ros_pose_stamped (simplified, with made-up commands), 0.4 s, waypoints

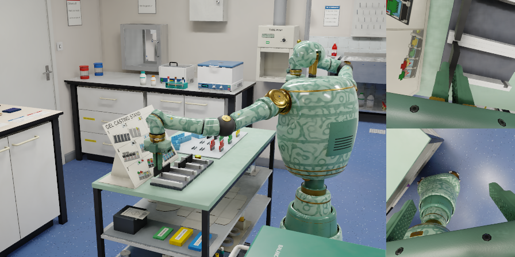R 409 -216 237, 0 0 -100, 0 -100 0, 110. L 143 807 74, 0 0 -100, -81 -58 0, 7. Base. Camera -1421 1541 741, 83 -48 -28, -50 -86 0
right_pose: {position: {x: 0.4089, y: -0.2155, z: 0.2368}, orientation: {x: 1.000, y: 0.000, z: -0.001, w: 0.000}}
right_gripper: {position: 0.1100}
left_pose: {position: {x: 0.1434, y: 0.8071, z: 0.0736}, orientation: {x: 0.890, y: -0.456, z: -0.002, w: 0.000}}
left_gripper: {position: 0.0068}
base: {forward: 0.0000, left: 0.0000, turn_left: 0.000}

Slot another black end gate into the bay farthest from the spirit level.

right_pose: {position: {x: 0.4091, y: -0.2157, z: 0.2367}, orientation: {x: 1.000, y: 0.000, z: 0.000, w: 0.000}}
left_pose: {position: {x: 0.1431, y: 0.8074, z: 0.0647}, orientation: {x: 0.890, y: -0.456, z: -0.001, w: 0.000}}
left_gripper: {position: 0.0000}
base: {forward: 0.0001, left: 0.0001, turn_left: 0.000}
